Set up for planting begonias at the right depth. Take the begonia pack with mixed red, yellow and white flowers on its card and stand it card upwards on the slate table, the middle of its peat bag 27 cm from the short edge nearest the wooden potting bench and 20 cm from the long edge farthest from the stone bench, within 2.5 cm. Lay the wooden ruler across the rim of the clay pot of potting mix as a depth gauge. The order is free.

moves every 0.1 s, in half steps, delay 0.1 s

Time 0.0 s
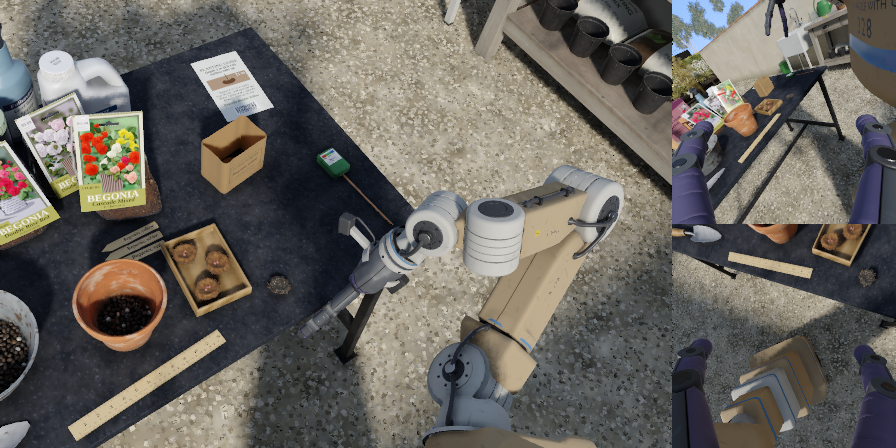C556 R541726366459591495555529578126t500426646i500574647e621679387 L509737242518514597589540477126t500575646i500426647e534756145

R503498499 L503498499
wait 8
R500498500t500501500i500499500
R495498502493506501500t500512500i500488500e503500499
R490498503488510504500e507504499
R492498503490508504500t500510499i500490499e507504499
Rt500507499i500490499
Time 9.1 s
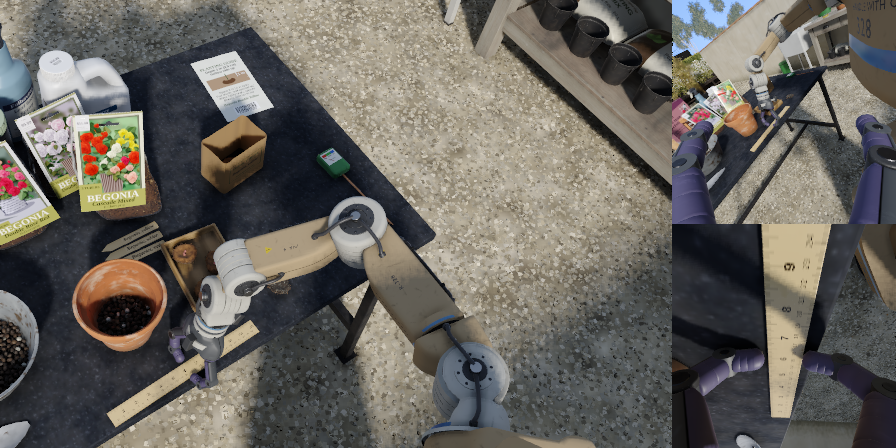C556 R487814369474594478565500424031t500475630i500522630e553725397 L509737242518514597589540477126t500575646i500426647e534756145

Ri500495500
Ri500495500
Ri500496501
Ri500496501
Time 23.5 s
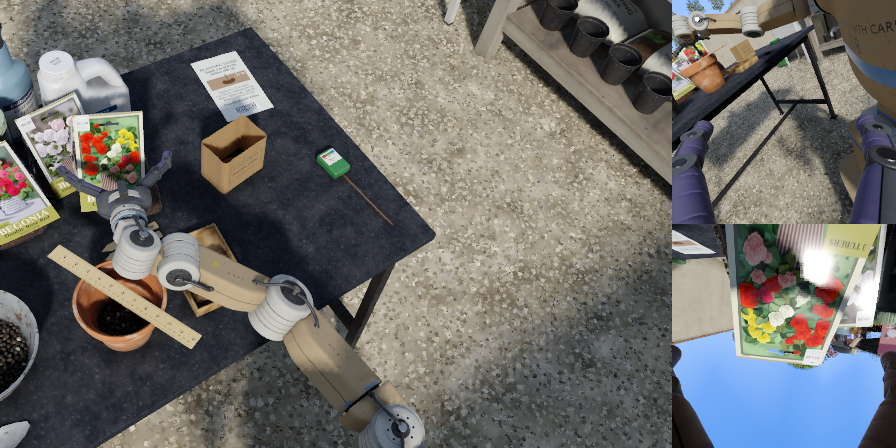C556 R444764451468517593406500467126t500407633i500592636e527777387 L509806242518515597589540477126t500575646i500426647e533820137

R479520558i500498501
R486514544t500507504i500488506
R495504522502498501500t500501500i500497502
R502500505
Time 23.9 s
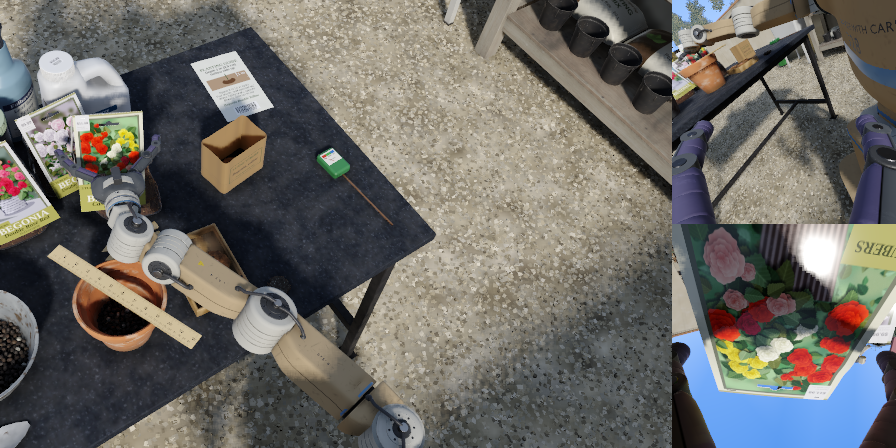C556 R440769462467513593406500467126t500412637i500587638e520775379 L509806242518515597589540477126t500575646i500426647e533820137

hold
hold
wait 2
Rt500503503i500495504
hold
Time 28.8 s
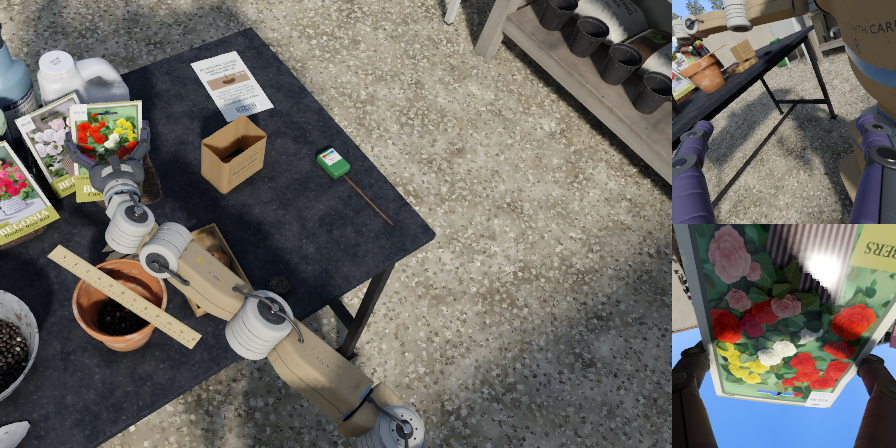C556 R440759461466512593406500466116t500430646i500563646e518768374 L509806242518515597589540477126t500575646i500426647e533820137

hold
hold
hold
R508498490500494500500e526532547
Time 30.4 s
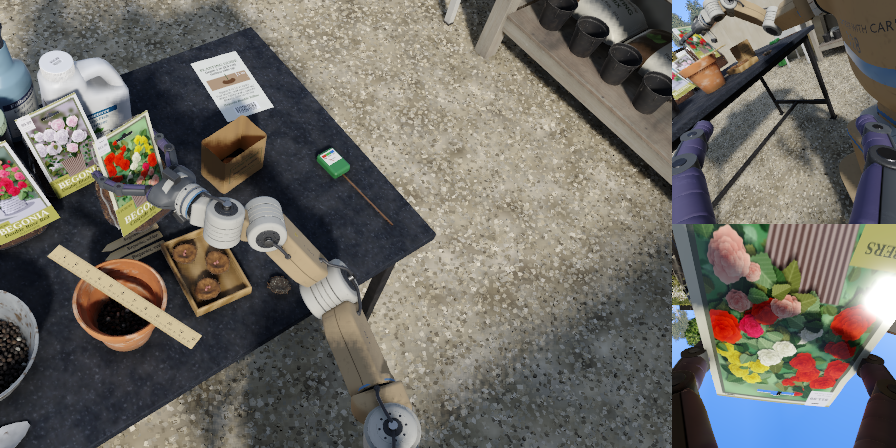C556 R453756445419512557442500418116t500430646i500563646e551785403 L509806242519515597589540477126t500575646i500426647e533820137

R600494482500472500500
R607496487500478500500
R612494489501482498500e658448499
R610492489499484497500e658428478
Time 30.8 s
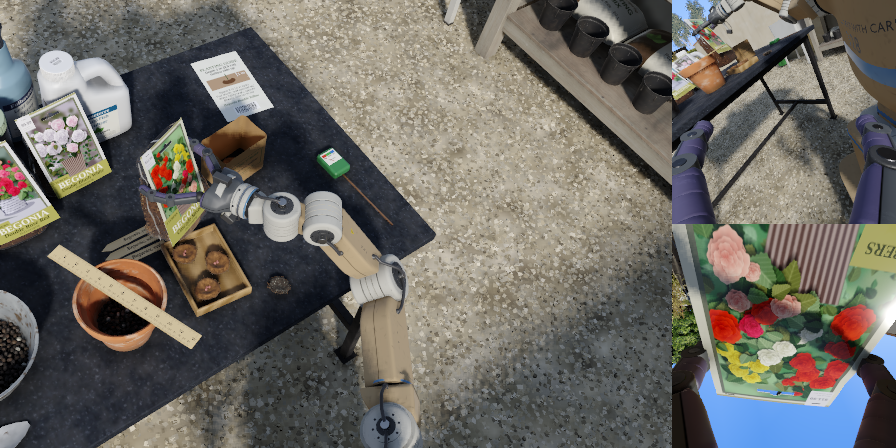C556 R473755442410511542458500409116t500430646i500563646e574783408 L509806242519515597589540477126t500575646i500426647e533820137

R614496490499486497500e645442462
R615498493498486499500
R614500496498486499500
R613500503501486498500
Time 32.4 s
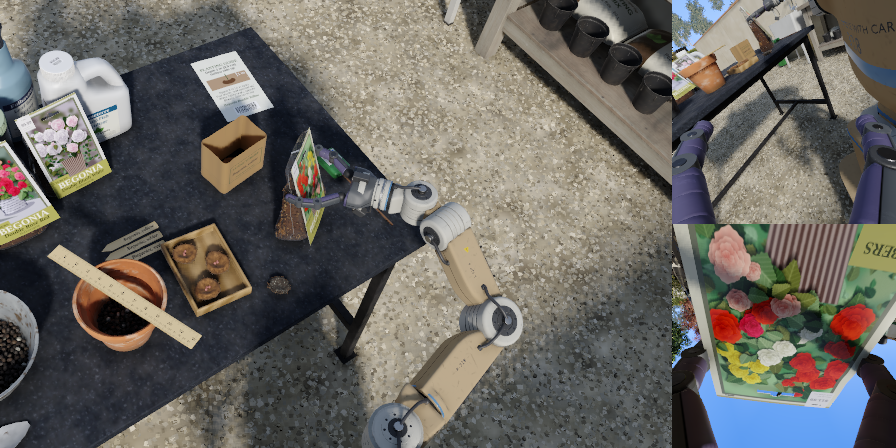C556 R533769456404511526474500404116t500430646i500563646e626780389 L509806242518515597589540477126t500575646i500426647e532820137

R503502499
hold
Rt500521504i500468502
Rt500507502i500489503
Rt500491497i500511499
Rt500490496i500519495
Rt500490496i500519494
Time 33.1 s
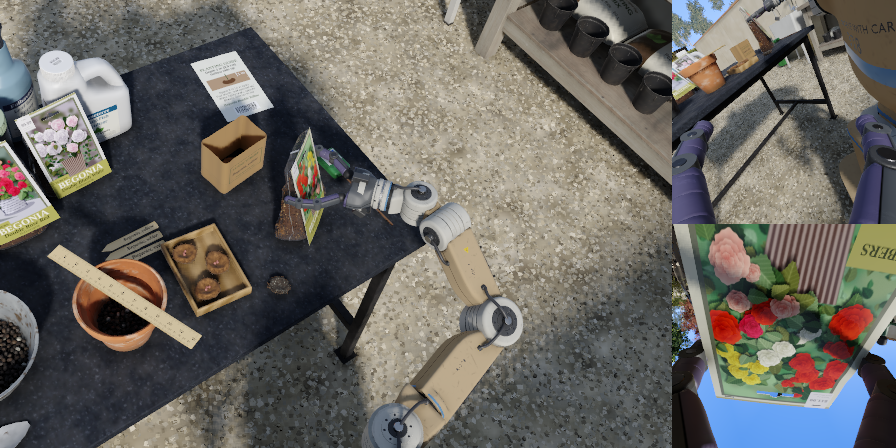C556 R533769456404512526474500404126t500425645i500569646e626780389 L509806242518515597589540477126t500575646i500426647e532820137

Rt500492497i500511496
Rt500496499i500503499
Rt500500499
Rt500501500
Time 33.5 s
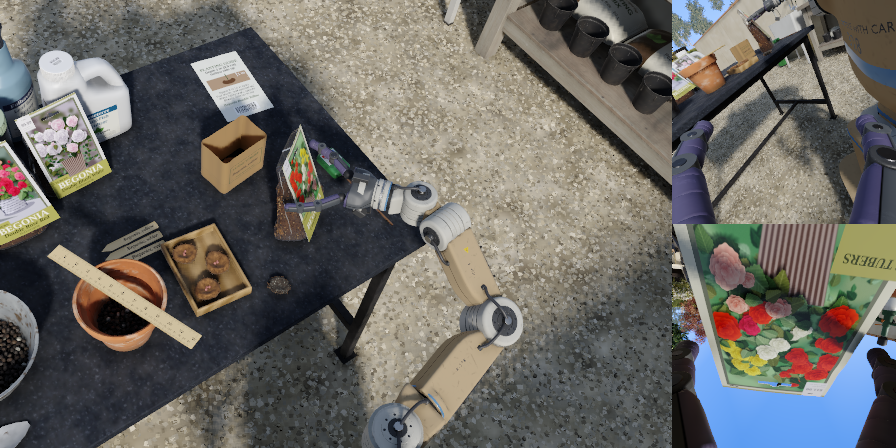C556 R533769456404512526473500404126t500416641i500583641e626780389 L509806242518515597589540477126t500575646i500426647e532820137

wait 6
R501496498
R498496499
hold
hold
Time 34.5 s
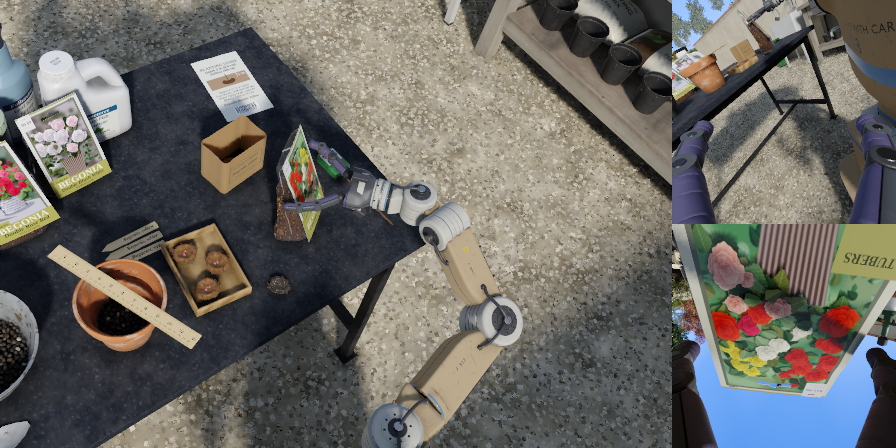C556 R532769456404512526474500404126t500417641i500583642e626780389 L509806242518515597589540477126t500575646i500426647e532820137

hold
R516490493t500495496i500505496
R530484490t500486489i500514490
R545480486
R552478484
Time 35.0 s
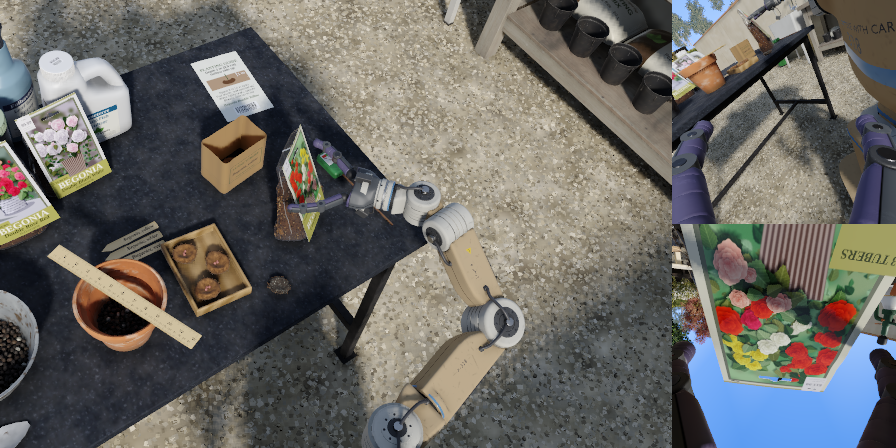C556 R535768456404512527473500404126t500411637i500588638e627779388 L509806242519515597589540477126t500575646i500426647e532820137

R557474482
R564472481
R559474483
R547480485
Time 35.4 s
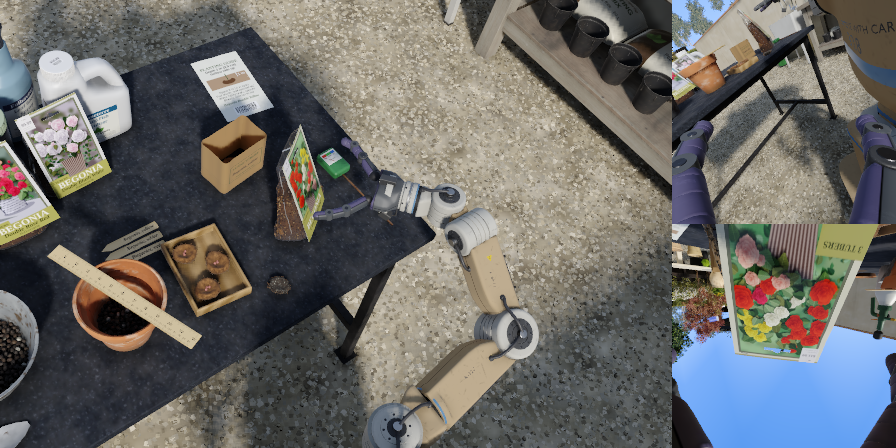C556 R546764452404512527473500404126t500403630i500595633e632777382 L509806242518515597589540477126t500575646i500426647e532820137

R528486490
R510494496
hold
hold
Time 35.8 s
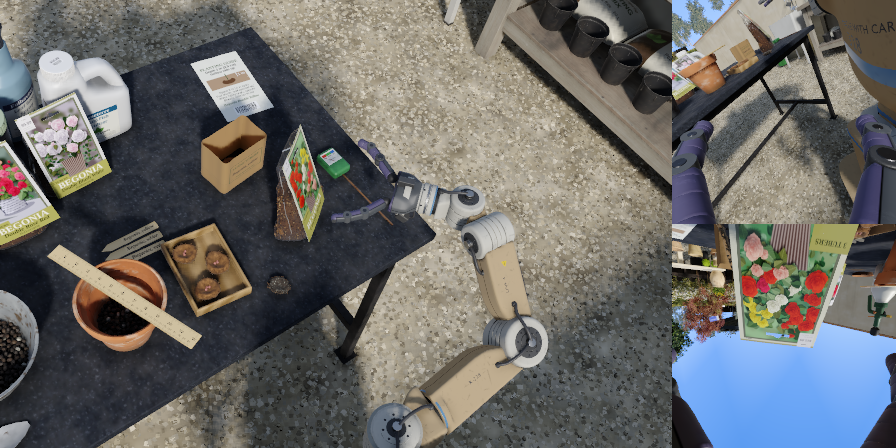C556 R553761450404512527473500404126t500403630i500595633e635776379 L509806242518515597589540477126t500575646i500426647e532820137

hold
hold
hold
hold
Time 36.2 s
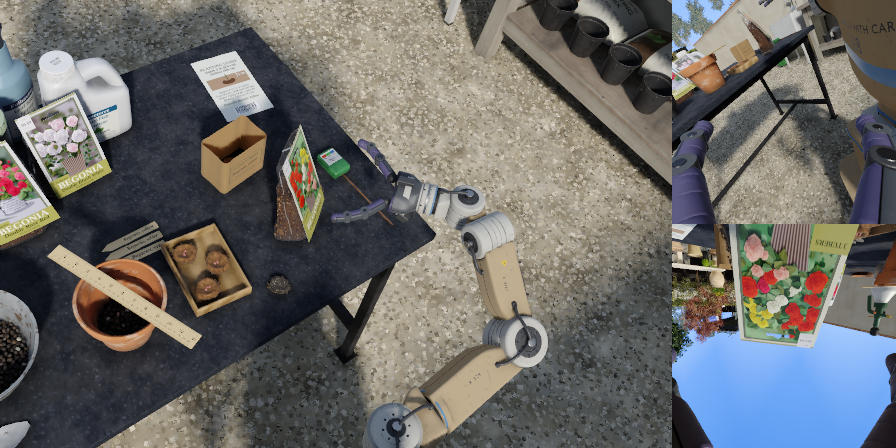C556 R553761451404512526473500404126t500403630i500595633e635776379 L509806242518515597589540477126t500575646i500426647e532820137

hold
R503496499
hold
hold
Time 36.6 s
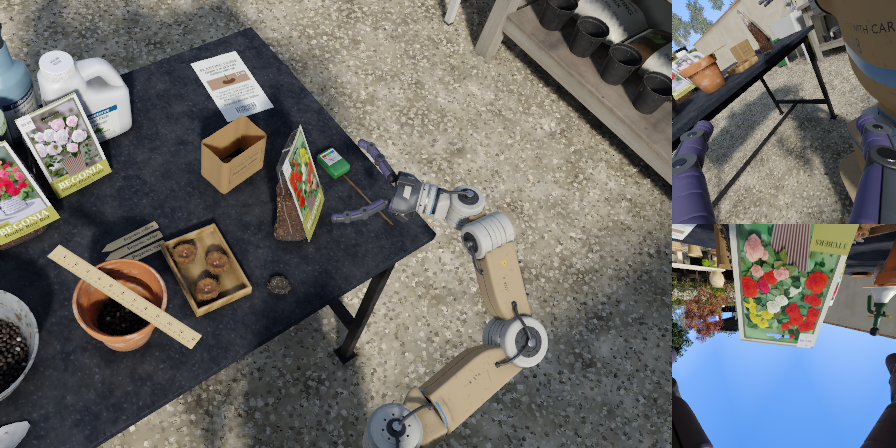C556 R553762451404512526473500404126t500403630i500595633e635776379 L509806242518515597589540477126t500575646i500426647e532820137

done
